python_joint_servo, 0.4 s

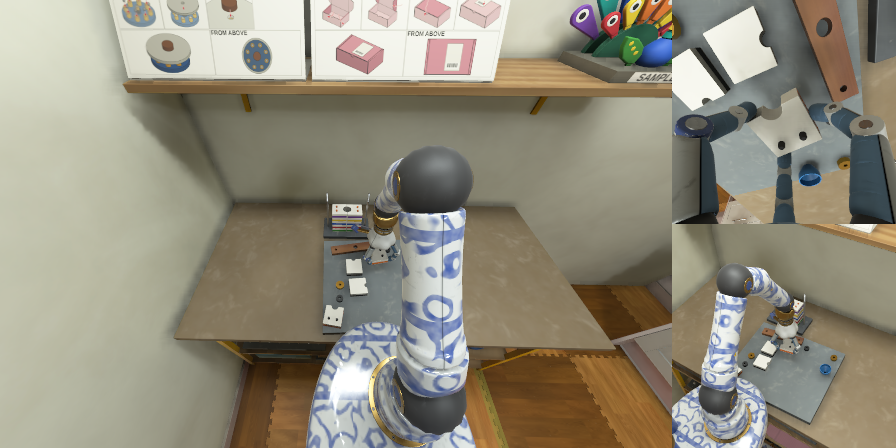R joints -11 30 -10 116 5 34 47, 471 6 93, 1 -4 -100, 65 -76 4, 64, tips 0 -42 146, 33 19 146, -35 21 146. Torso joints 575. Base. Camera 18 152 776, 66 1 -75, 1 -100 0
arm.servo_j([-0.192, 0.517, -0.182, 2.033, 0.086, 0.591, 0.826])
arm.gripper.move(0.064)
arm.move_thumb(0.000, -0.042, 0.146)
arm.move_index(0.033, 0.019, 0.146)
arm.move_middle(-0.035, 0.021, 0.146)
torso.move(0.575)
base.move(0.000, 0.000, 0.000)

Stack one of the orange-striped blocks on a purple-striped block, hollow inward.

arm.servo_j([-0.254, 0.465, -0.215, 1.842, 0.067, 0.840, 0.934])
arm.gripper.move(0.049)
arm.move_thumb(0.000, -0.034, 0.145)
arm.move_index(0.028, 0.016, 0.144)
arm.move_middle(-0.028, 0.014, 0.145)
